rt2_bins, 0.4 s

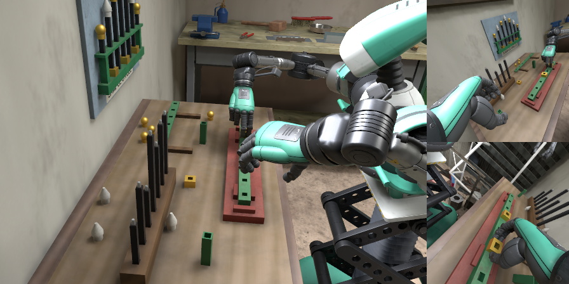R 454 -127 82, 0 0 -100, -2 100 0, 27, tips 15 25 125, 24 67 125, 6 66 126, -10 42 56, -22 41 51. L 421 389 277, 3 -42 -91, -84 48 -25, 42, tips 15 -18 124, 21 -76 125, 4 -75 125, -12 -76 122, -28 -78 109. Base. Camera 497 935 615, 5 -88 -48, -100 -8 5

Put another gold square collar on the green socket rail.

0 128 128 129 128 128 128 166 128 125 128 128 131 128 128 131 128 128 128 128 128 128 128 128 128 128 128 128 128 142 128 128 128 128 128 128 128 128 128 128 128 128 128 128 128 128 128 128
